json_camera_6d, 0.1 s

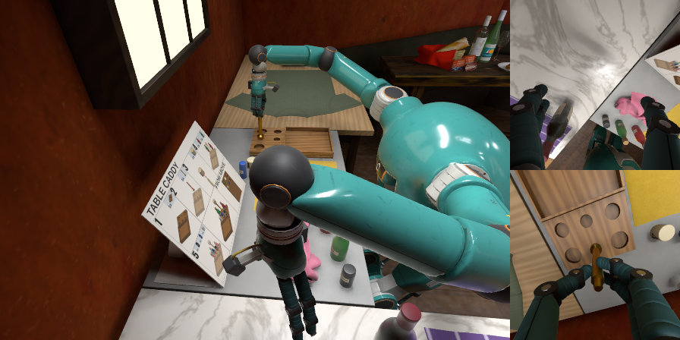R 22 -240 1233, 4 80 60, -38 57 -73, 4, tips 0 -11 145, 12 9 146, -12 10 147. L 39 192 478, 4 79 62, -44 -54 72, 126, tips 0 75 145, 12 -74 147, -12 -74 147. Base. Camera 711, -4 -79 -61
{"right": {"position": [0.022, -0.240, 1.233], "rotation": [0.924, 0.200, -0.327, -0.381, 0.570, -0.728], "gripper": 0.004, "thumb": [0.000, -0.011, 0.145], "index": [0.012, 0.009, 0.146], "middle": [-0.012, 0.010, 0.147]}, "left": {"position": [0.039, 0.192, 0.478], "rotation": [-0.896, 0.303, -0.325, -0.442, -0.540, 0.716], "gripper": 0.126, "thumb": [0.000, 0.075, 0.145], "index": [0.012, -0.074, 0.147], "middle": [-0.012, -0.074, 0.147]}, "base": [0.000, 0.000, 0.000]}

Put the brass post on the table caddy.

{"right": {"position": [0.022, -0.239, 1.234], "rotation": [0.711, 0.401, -0.577, -0.701, 0.455, -0.549], "gripper": 0.000, "thumb": [0.000, 0.003, 0.139], "index": [0.012, 0.000, 0.142], "middle": [-0.012, -0.004, 0.140]}, "left": {"position": [0.039, 0.192, 0.478], "rotation": [-0.896, 0.303, -0.325, -0.442, -0.539, 0.717], "gripper": 0.126, "thumb": [0.000, 0.075, 0.145], "index": [0.012, -0.074, 0.147], "middle": [-0.012, -0.074, 0.147]}, "base": [0.000, 0.000, 0.000]}
